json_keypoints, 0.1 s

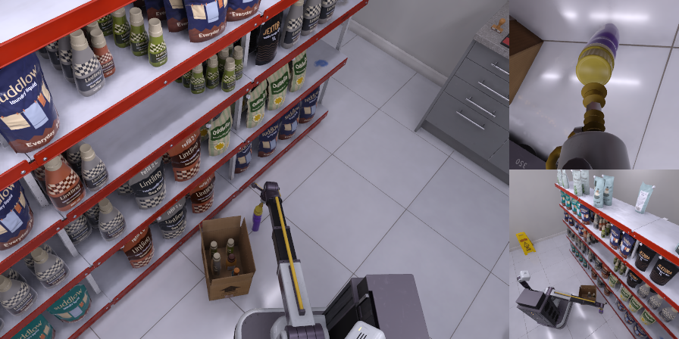R 126 -803 253, 16 0 -99, -50 -86 -8, 40. Camera 436 368 2390, -11 -55 -83, -99 5 10
{"arm": {"points": [106.1, -803.1, 371.5, 140.7, -777.4, 255.6, 110.9, -829.2, 250.7]}}

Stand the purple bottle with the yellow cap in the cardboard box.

{"arm": {"points": [125.4, -803.3, 364.0, 135.5, -795.2, 244.3, 125.5, -812.5, 244.0]}}
